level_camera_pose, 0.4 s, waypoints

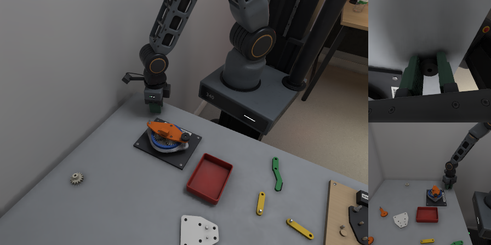R -69 551 577, 0 100 0, 11 0 99, 24. Base. Camera 566, 4 74 67, 100 -5 0
R483638394500600500511500599024 B500500500

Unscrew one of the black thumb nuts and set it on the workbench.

R483638394500600500511500599038
